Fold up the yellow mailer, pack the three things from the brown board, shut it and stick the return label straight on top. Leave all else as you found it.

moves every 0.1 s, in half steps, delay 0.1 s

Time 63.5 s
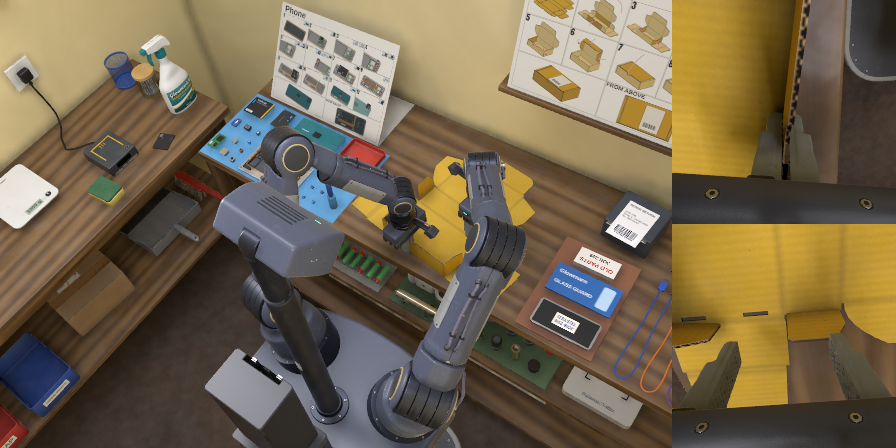C555 R538860489500600500572500569069e534770417 L490877487501600500428501430003e435763479

R507554505502502500500
R500540500
R493520495500502500500
R489506491
R489496489
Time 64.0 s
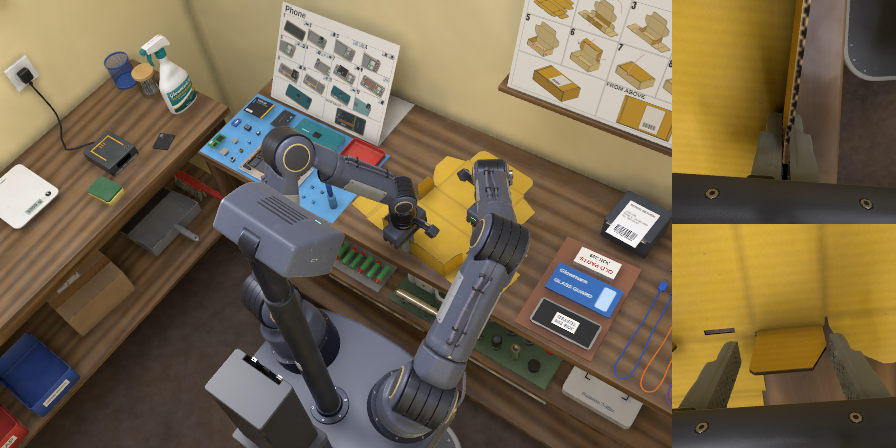C555 R541871491500600500573500568069e536776422 L490877487501600500429500430003e435763479

R486492488500500500500
R484488486
R480482482
R473478475
R466476470
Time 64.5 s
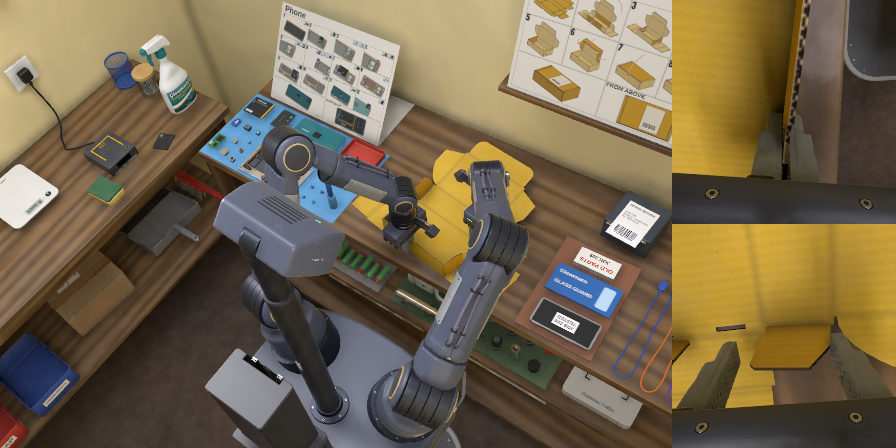C555 R539868489501600502574498567070e534771418 L490877487500600500429500430003e435763479

R459478465
R457486463
R457494461
R457502461
R459512461
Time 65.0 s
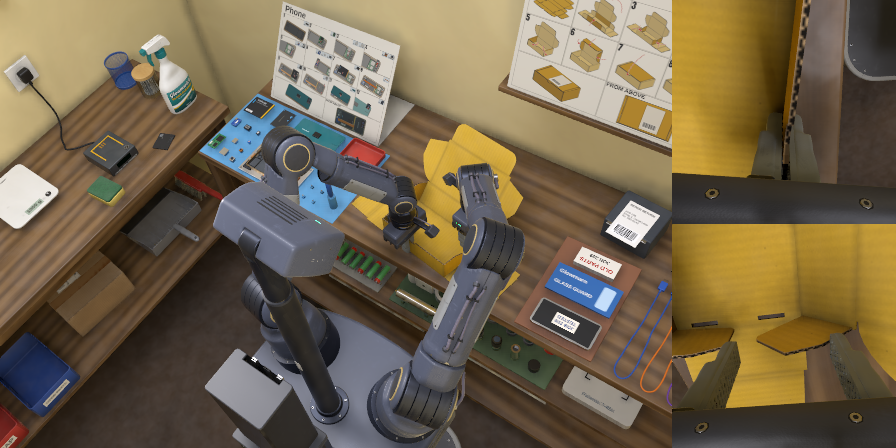C555 R532862483502600502574497567070e531766413 L490877487501600500429500430003e435763479

R461518462
R470518471
R482514482
R484514484
R484518484
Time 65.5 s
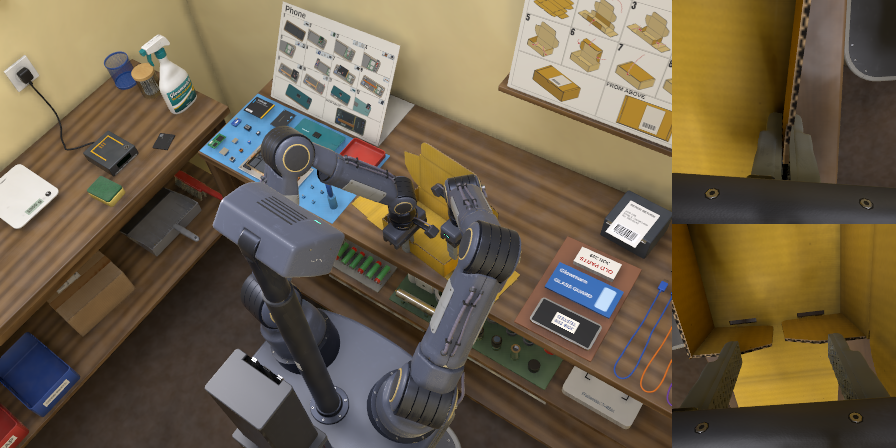C555 R525863476501600502574498567067e529763410 L490877487501600501429501430003e435763479

R484520486
L500522500
hold
hold
R488514487 L500514500
R491510489 L504506500
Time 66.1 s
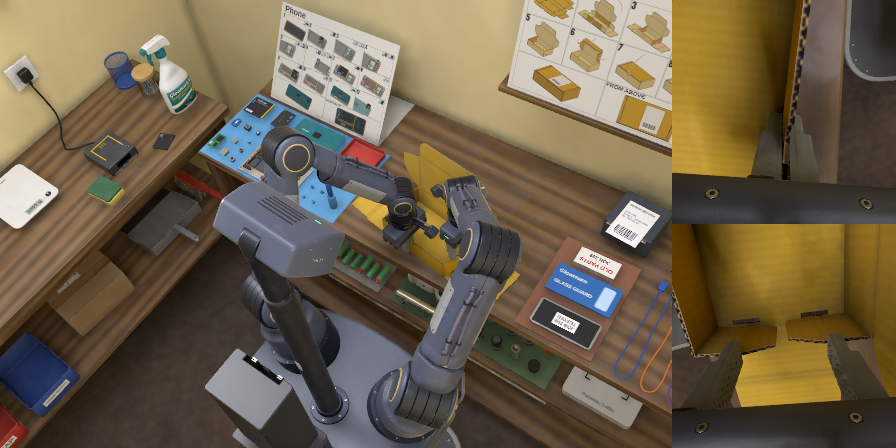C555 R524863476501600502574498567066e529763410 L490877487501600501428501430003e435763479

R501510490496496500500 L512504499498494502500
R513510492 L524504499500492502500
R530510496498494500500 L540504497500490500500
R540510499498492502500 L546504498500488500500
R542508501498492502500 L548504498502488500500
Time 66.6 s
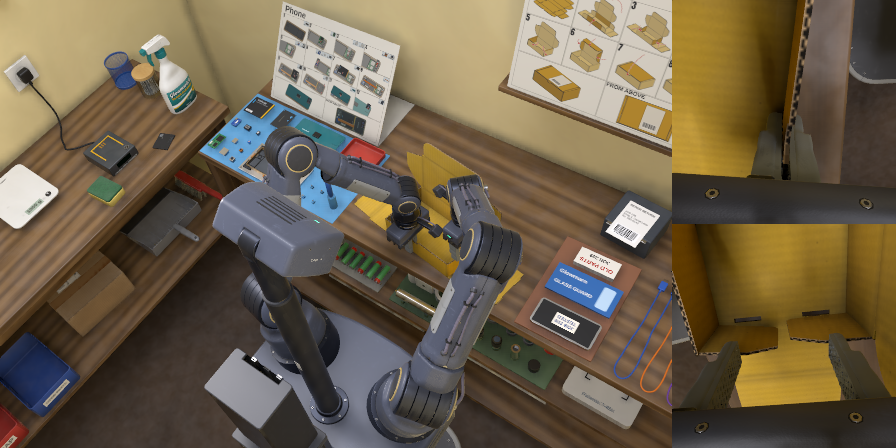C555 R527863476501600501572498569068e531763409 L493877487500600500430500429003e437764479

R538508501498492502500 L546504498502488500500
R528508501 L536504500
R520510500498496500500 L526504501502492500521
R508514497 L516504500
R502518496 L510502499
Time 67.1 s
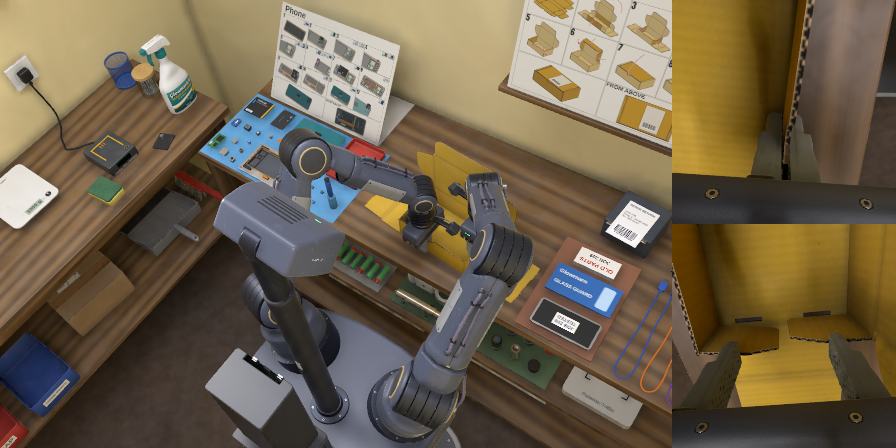C555 R536863477501600501568499573068e534765409 L502877486500600500434500425003e444767479

hold
hold
L500498500
L498492500
L500470498
